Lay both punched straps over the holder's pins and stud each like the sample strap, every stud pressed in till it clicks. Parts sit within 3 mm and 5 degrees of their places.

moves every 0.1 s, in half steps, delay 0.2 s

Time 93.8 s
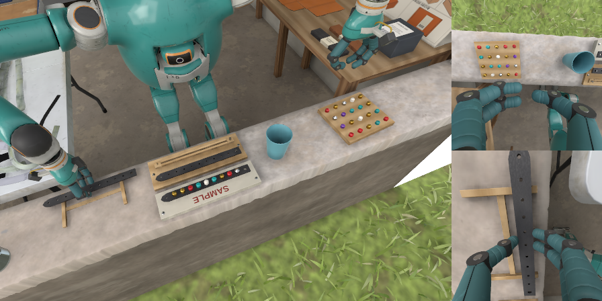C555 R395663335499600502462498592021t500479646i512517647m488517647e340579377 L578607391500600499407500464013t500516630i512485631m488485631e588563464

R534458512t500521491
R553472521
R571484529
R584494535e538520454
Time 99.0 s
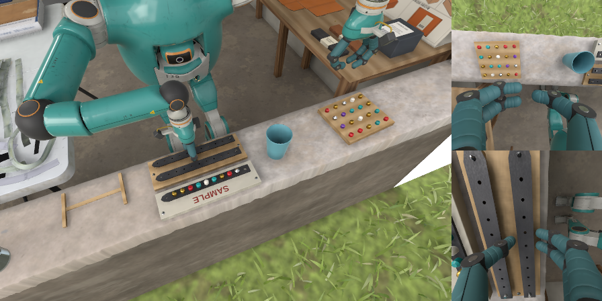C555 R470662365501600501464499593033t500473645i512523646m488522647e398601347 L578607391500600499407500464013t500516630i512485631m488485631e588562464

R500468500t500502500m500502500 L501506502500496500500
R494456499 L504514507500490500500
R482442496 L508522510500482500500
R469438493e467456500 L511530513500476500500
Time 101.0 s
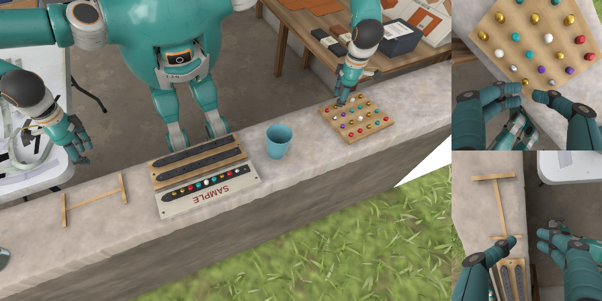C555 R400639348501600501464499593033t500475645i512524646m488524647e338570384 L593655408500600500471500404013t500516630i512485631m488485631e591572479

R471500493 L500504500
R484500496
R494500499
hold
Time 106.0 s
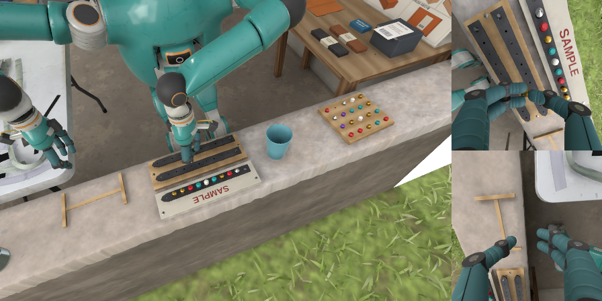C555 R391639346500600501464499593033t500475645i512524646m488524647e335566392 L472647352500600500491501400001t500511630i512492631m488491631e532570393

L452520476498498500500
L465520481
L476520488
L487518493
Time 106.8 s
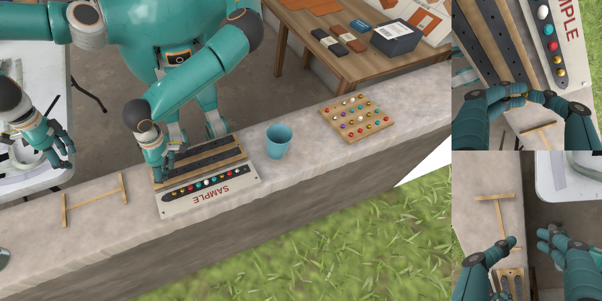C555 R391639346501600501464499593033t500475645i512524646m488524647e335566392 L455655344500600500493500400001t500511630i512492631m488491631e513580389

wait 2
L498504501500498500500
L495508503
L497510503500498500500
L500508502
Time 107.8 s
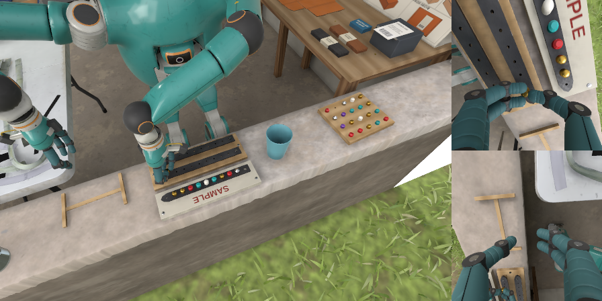C555 R391639346501600501464499593033t500475645i512524646m488524647e335565392 L454658345500600500495500400001t500511630i512492631m488491631e512581389

hold
L500504500
L500508500
L500510500
L500510500
L500512500
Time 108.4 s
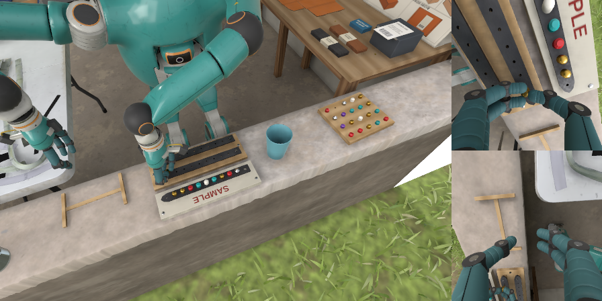C555 R391639346501600501464499593033t500475645i512524646m488524647e335565392 L454659345500600500495500400001t500511630i512492631m488491631e512582389

L500516500
hold
hold
L500512500
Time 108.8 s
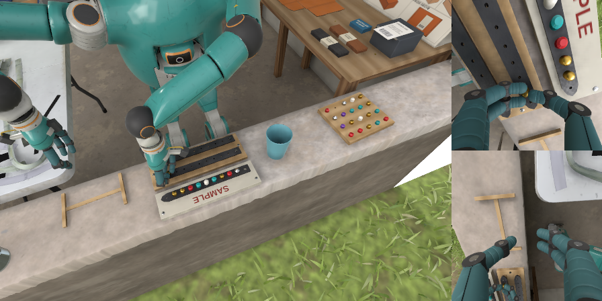C555 R391639346501600501464499593033t500475645i512524646m488524647e335565392 L454661345500600500495500400001t500511630i512492630m488492631e512583389

L500518502
L500522502
L500522502
hold
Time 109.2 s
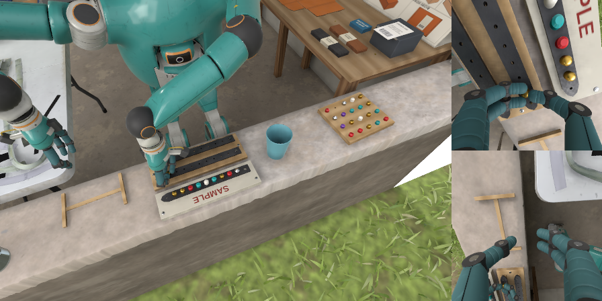C555 R391638346501600501464499593033t500475645i512524646m488524647e335565392 L454662344500600500495500400001t500511629i512493629m488492630e512583389

hold
L500508502
L500500502m500502501
L500500500t500499500i500499501m500500501
L500500500t500502500i500495501m500496501
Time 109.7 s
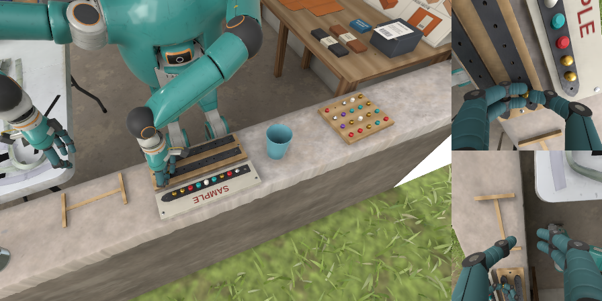C555 R391639346501600501464499593033t500475645i512524646m488524647e335566392 L454662345500600500495500400001t500511629i512493629m488492629e512584389

Lt500505500i500493500m500494500
Lt500505500m500493500
Li500493501m500493501
Li500496501m500496501
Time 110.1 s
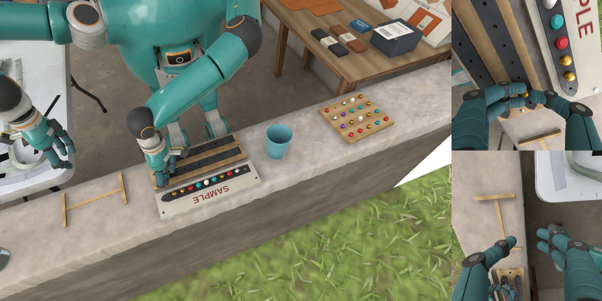C555 R391639346501600501464499593033t500475645i512524646m488524647e335566392 L454662344500600500495500400004t500513629i512491629m488490630e512584389

Li500499500m500499500
L500498500m500501500
L500492500i500501500
L500484500
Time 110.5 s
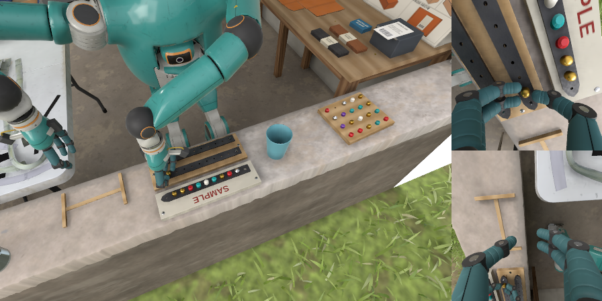C555 R391639346501600501464499593033t500475645i512524646m488524647e335565392 L454662345500600500495500400014t500516629i512485630m488484631e512584389

L504472501
L513464505
L531460509500502500500
L548460516
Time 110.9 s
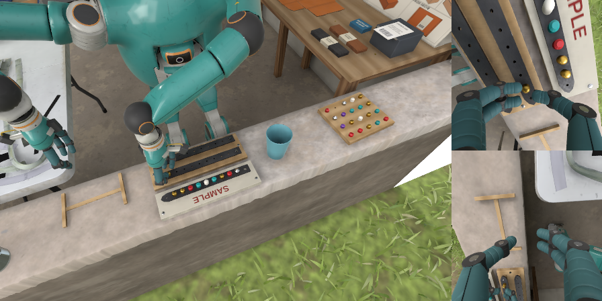C555 R391639346501600501464499593033t500475645i512524646m488524647e335565392 L455657345500600500495500400013t500516629i512485630m488485631e513581389

L567462522500502500500
L582466528500504500500
L589470532502504500500
L591474532502504500500e585472533
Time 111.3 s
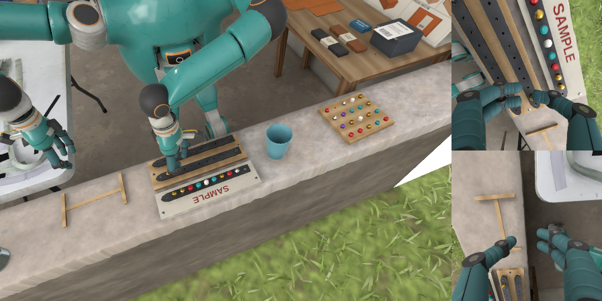C555 R391639346501600501464499593033t500475645i512524646m488524647e335565392 L467648349500600499493499400013t500516629i512485630m488485631e525574391

L593478531502504500500e583470540
L595480531502504500500e580478544
L597482532502504499500
L595484531502506499500
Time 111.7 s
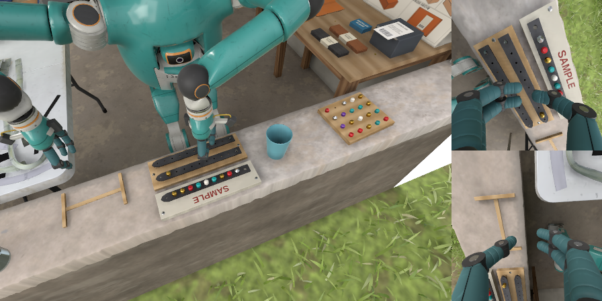C555 R391639346501600501464499593033t500475645i512524646m488524647e335566392 L488643355499600499489499401013t500516629i512485630m488485631e544567398

L593486531502506500500
L594488529500506500500
L596490529500506498500
L598494530502506499500
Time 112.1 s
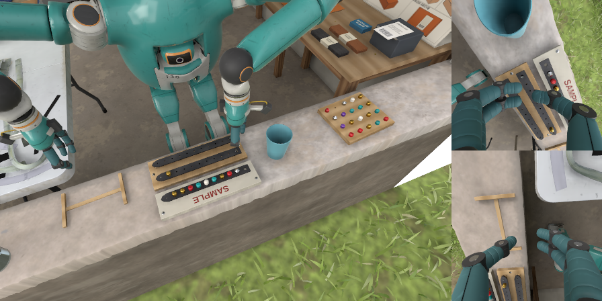C555 R391639346501600501464499593033t500475645i512524646m488524647e335566392 L509639362499600500485500401013t500516629i512485630m488485631e562565410

L598496530502506500500e554498568
L595498531500506500500e547498569
L595500531500506500500e543506568
L597504532e537508567
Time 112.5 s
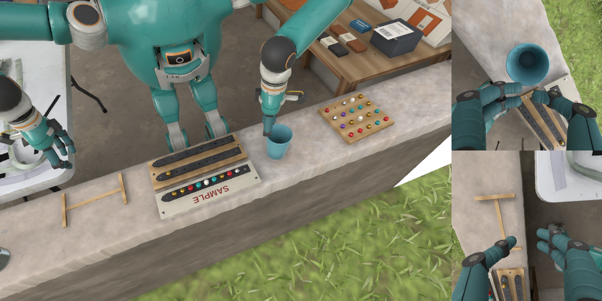C555 R391639346501600501464499593033t500475645i512524646m488524647e335566392 L531638369499600500481500402013t500516629i512485630m488485631e575565425

L597504532500504498500e533506568
L595506533500506498500e529508567
L595510533e524510561
L595512533500504500500e519508558
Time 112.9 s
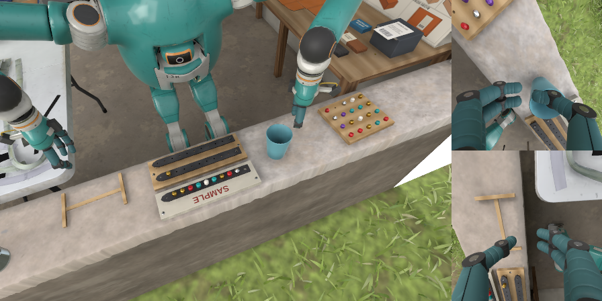C555 R391638346501600501464499593033t500475645i512524646m488524647e335566392 L553638376500600500477500403013t500516629i512485630m488485631e584566441

L593514531
L593518531500502500500
L590524530500502498500
L584528526500502498500
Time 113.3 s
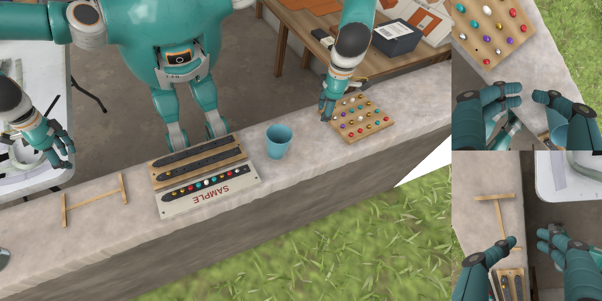C555 R391639346501600501464499593033t500475645i512524646m488524647e335565392 L574641383499600500474500403013t500516629i512485630m488485631e589568454

L575530520500502500500
L568530518500502500500
L556530514
L543530510
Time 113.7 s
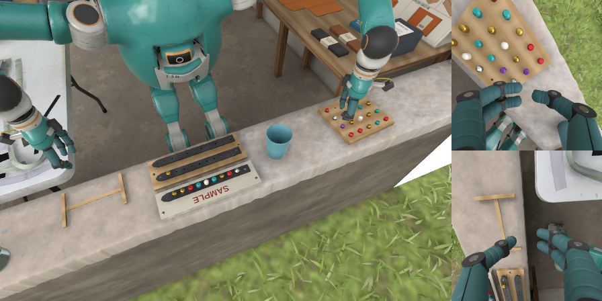C555 R391639346501600501464499593033t500475645i512524646m488524647e335565392 L592648388499600500473500404013t500516629i512485630m488485631e591572461

L531528507
L521524505
L510518500
L502512499
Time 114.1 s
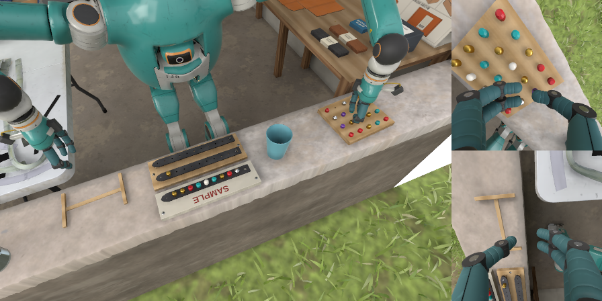C555 R391639346501600501464499593033t500475645i512524646m488524647e335565392 L601654390500600500472500404013t500516629i512485630m488485631e591574461

L500506500500502500500
hold
hold
hold
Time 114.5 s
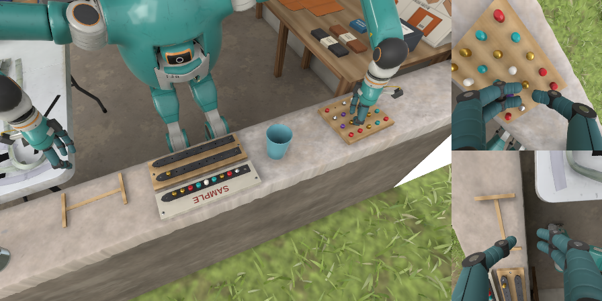C555 R391639346501600501464499593033t500475645i512524646m488524647e335565392 L602656390500600500471500404013t500516629i512485630m488485631e591575461

hold
L498508500
L498516500
L500524502
L500526502
L500520500e498498489
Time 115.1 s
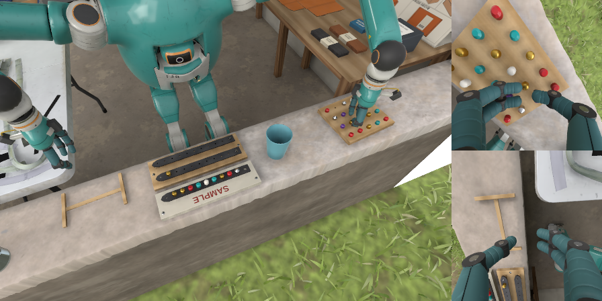C555 R391639346501600501464499593033t500475645i512524646m488524647e335565392 L601659390500600500472500404013t500516629i512485630m488485631e591575460

L500514500t500496500i500504500m500504500e498494493
L500506498t500495500i500505500m500505500e500502500
L500504500i500505500m500505500e500502498
Lt500496500i500505500m500505500
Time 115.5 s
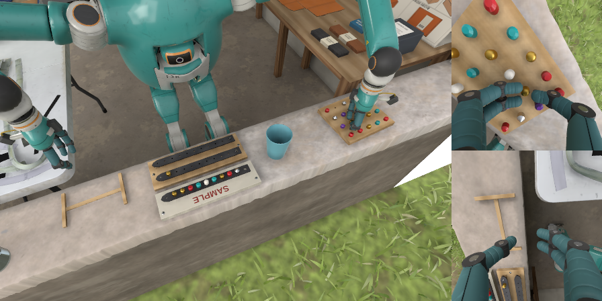C555 R391639346501600501464499593033t500475645i512524646m488524647e335566392 L601663390500600500471500404009t500514629i512487630m488487631e591576459

Lt500497500i500505500m500505500
Lt500496500i500505500m500505500
Lt500500499i500501499m500501499
Lt500499498m500501498
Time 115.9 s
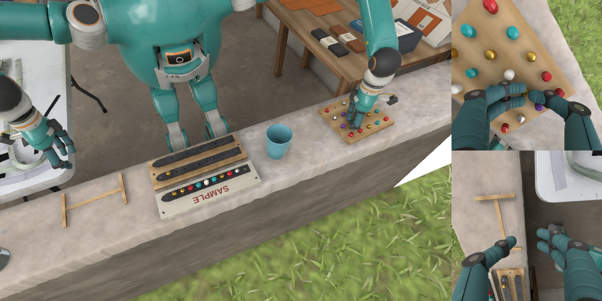C555 R391639346501600501464499593033t500475645i512524646m488524647e335565392 L601663390500600500472500404001t500511630i512492631m488492631e591576459

hold
L500494500t500497499i500502499m500503499
L498484500
L492470498
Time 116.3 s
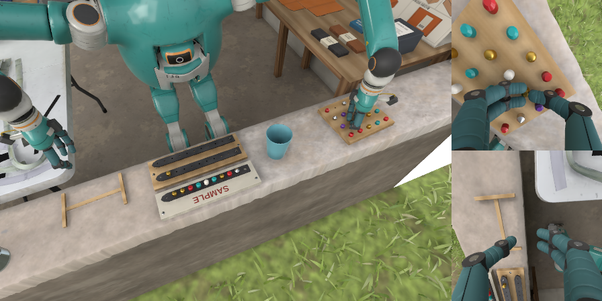C555 R391639346501600501464499593033t500475645i512524646m488524647e335565392 L601663390500600500472500404001t500511629i512492630m488492631e591576459

L483458494
L466452488500498500500
L447452481
L428454474500496500500
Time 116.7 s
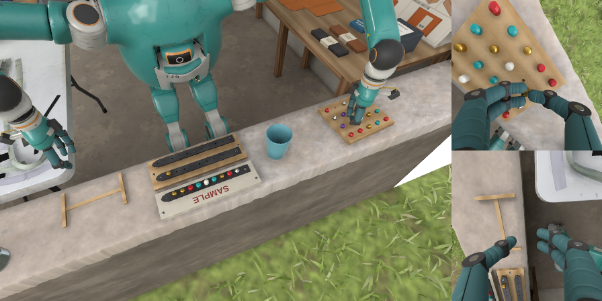C555 R391639346501600501464499593033t500475645i512524646m488524647e335565392 L599656389500600500472500404001t500511630i512492631m488492632e591574460

L415456469500496500500
L409460468500496500500
L407466467502494500500
L405470467500492500500e485482453
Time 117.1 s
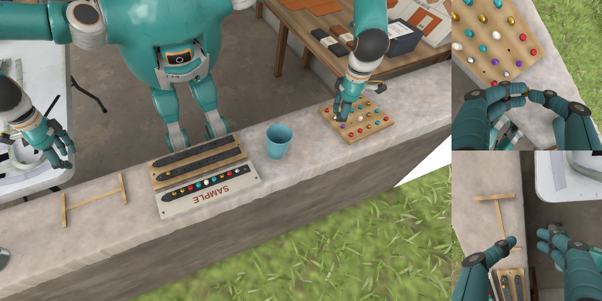C555 R391639346500600501464499593033t500475645i512524646m488524647e335565392 L582645384500600500474500403001t500511630i512492631m488492632e590571458

L405476469500490500500e481478450
L402482470500490500500
L403488468500490502500
L403494468500492502500
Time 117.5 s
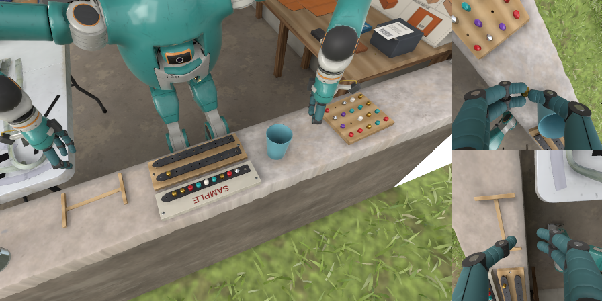C555 R391639346500600501464499593033t500475645i512524646m488524647e335566392 L561639377501600500481500402001t500511630i512492631m488492632e587568448

L401496468500492500500
L401498468500494500500e459488431
L401500468500496500500e453486431
L403502468500496500500
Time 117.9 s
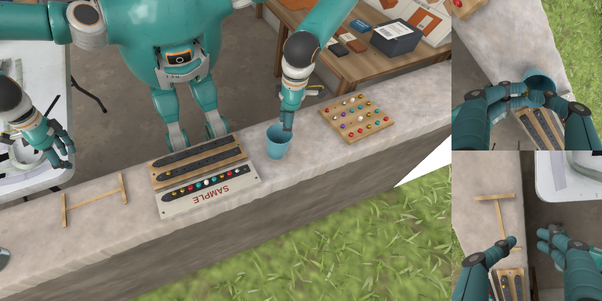C555 R391639346500600501464499593033t500475645i512524646m488524647e335566392 L538638370501600500487500401001t500511630i512492631m488492632e581566433

L401504468500496502500
L401506468500496502500
L402510470
L402512470500498500500e428502440
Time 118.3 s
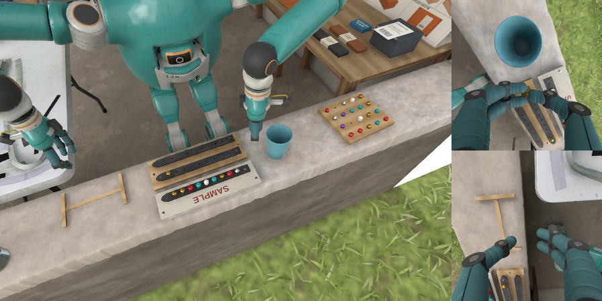C555 R391639346500600501464499593033t500475645i512524646m488524647e335566392 L516639363500600500490500400001t500511630i512492631m488492632e569565418

L401514468498498500500
L403516468498498500500
L406520471
L408526474500498502500
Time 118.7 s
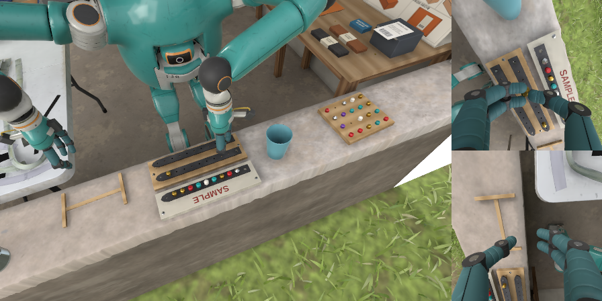C555 R391639346500600501464499593033t500475645i512524646m488524647e335566392 L494641356501600500492500400001t500511630i512492631m488492631e553566404

L411528475
L421530477498498500500
L431530479
L442530484
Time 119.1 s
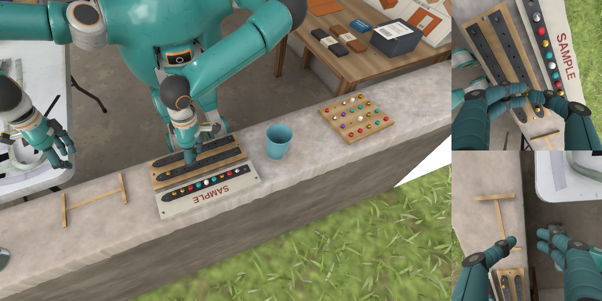C555 R391639346500600501464499593033t500475645i512524646m488524647e335566392 L474647351500600501493501400001t500511630i512492631m488492631e535571394

L454528487
L469528491
L479526493
L488520497
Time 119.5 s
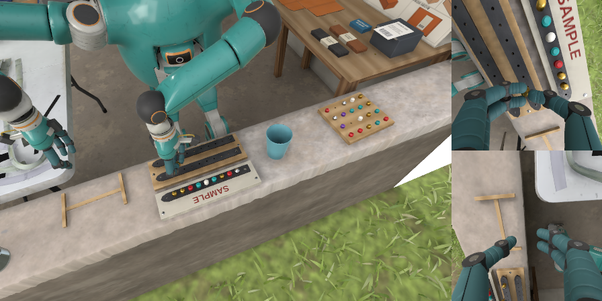C555 R391639346500600501464499593033t500475645i512524646m488524647e335566392 L462654347500600501494501400001t500511630i512492631m488492631e522577390

L496512499
L500506500
hold
hold
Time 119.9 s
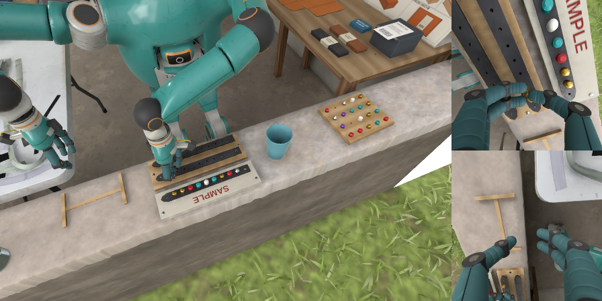C555 R391639346501600501464499593033t500475645i512524646m488524647e335566392 L460658347500600500494500400001t500511630i512492631m488492631e518580389

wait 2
L502504500
L502506500
L502510500
L502510500e498500500
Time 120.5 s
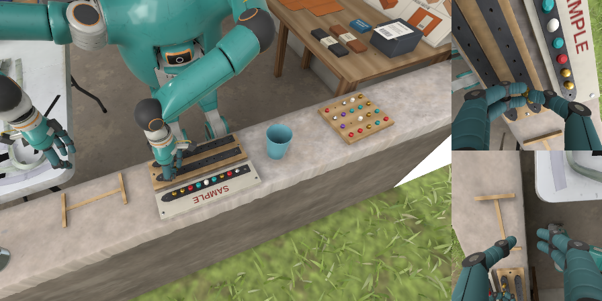C555 R391639346501600501464499593033t500475645i512524646m488524647e335566392 L460658347500600500494500400001t500511630i512492631m488492631e519580389

L500514500e498498501
L500516500e496504499
L500512500e502508500
hold
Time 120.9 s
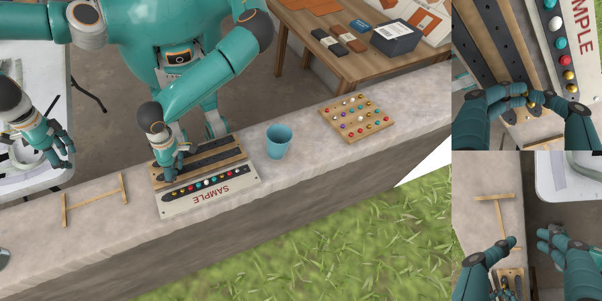C555 R391639346501600501464499593033t500475645i512524646m488524647e335565392 L460661347500600500494500400001t500511630i512492631m488492631e518581389

hold
hold
L500512500
L500518500
L501520502
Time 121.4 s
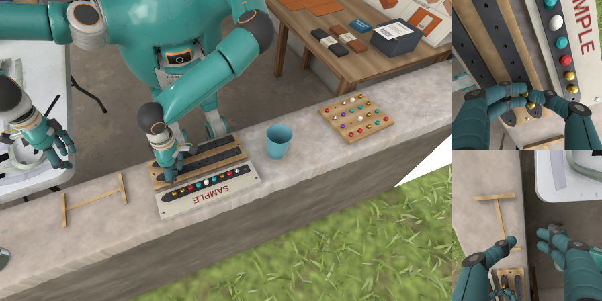C555 R391639346501600501464499593033t500475645i512524646m488524647e335566392 L460661347500600500494500400001t500511630i512492630m488492631e518581389

L501520502
L501520502
hold
hold
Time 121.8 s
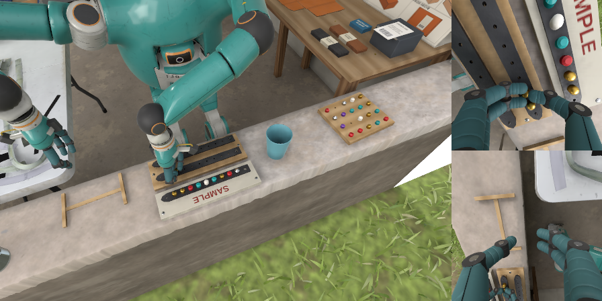C555 R391638346501600501464499593033t500475645i512524646m488524647e335566392 L460662347500600499494499400001t500511629i512493629m488493629e518582389

L502508500
L502500500
L500498500t500499499i500499501m500499500
Lt500503500i500495501m500495501
Lt500505500i500493501m500493500
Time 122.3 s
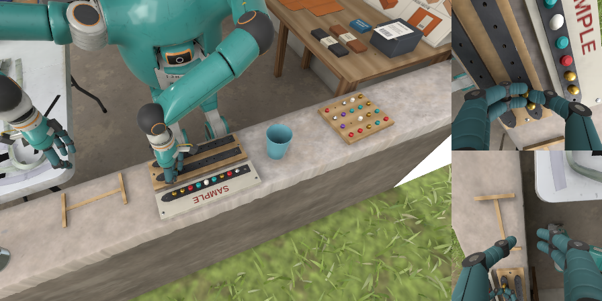C555 R391639346501600501464499593033t500475645i512524646m488524647e335566392 L460662347500600500494500400001t500511630i512493630m488493630e518582389

Li500493501m500493501
L501500504i500492501m500492501
Li500492502
Li500495501
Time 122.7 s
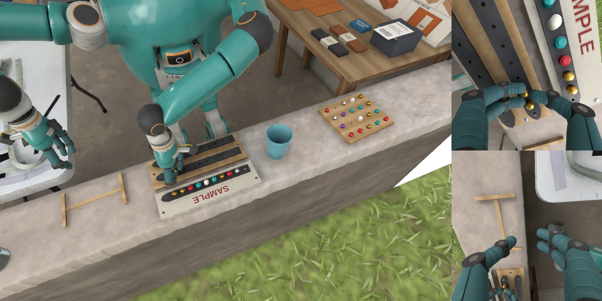C555 R391639345501600501464499593033t500475645i512524646m488524647e335566392 L460662346500600500494500400007t500515629i512490629m488490630e518582389

L500498500i500500501m500499500
L500492500i500502500m500501500
L500482500m500502500
L504470501
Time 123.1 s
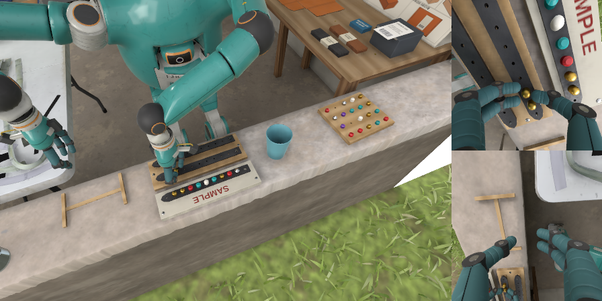C555 R391639346501600501464499593033t500475645i512524646m488524647e335566392 L460661347500600500494500400015t500516629i512483631m488484631e518581389

L511462505
L530458513
L550460524
L571462531
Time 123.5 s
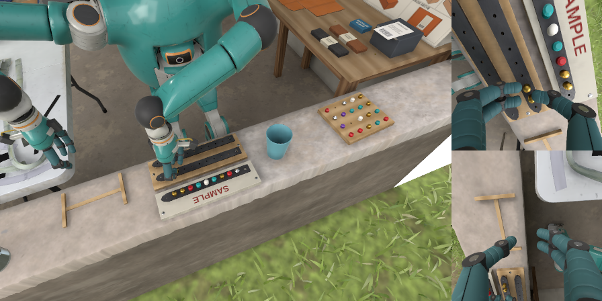C555 R391639346501600501464499593033t500475645i512524646m488524647e335566392 L461655347500600500494500400013t500516629i512485631m488485631e520578390

L583466539502502500500
L589472542502504500500
L592476545502506500500e590470546
L592480545502508500500
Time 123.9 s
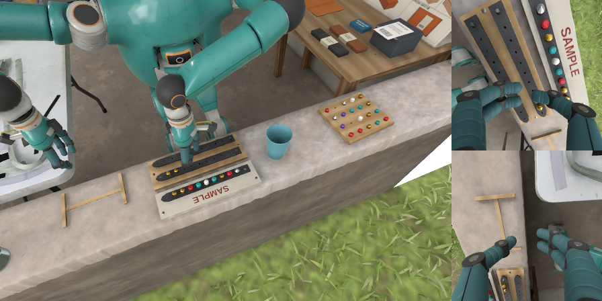C555 R391639346501600501464499593033t500475645i512524646m488524647e335566392 L476647354500600500493500400013t500516629i512485631m488485631e537570395

L592482545502508500500
L592486545502508500500
L593486543500508498500
L592486545500510498500
